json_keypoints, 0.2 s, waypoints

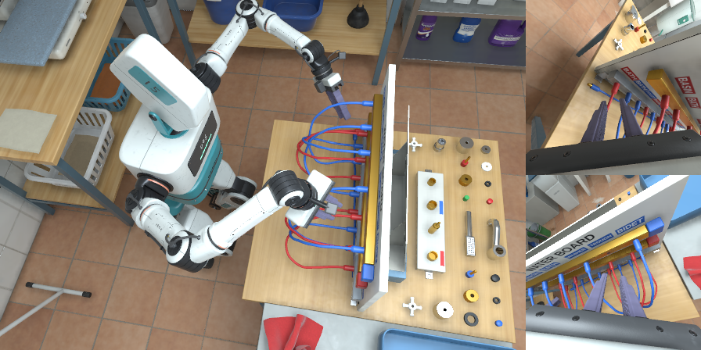R 590 -133 1160, 39 26 -88, -30 -87 -39, 28. L 537 326 919, 58 -37 -73, 54 -50 68, 28. Base. Camera 607 -512 2159, -20 38 -90, 95 31 -8
{"right": {"points": [543.1, -164.4, 1265.7, 597.1, -112.1, 1169.1, 582.8, -154.4, 1150.3]}, "left": {"points": [467.4, 370.5, 1006.5, 549.6, 314.4, 935.2, 523.7, 338.2, 902.7]}, "base": [0.0, 0.0, 0.000]}

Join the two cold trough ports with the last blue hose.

{"right": {"points": [567.7, -281.0, 1224.9, 615.4, -217.9, 1131.4, 588.9, -251.1, 1108.0]}, "left": {"points": [487.6, 391.3, 993.0, 563.7, 337.7, 913.6, 528.8, 352.8, 884.4]}, "base": [-0.1, 0.0, 0.000]}
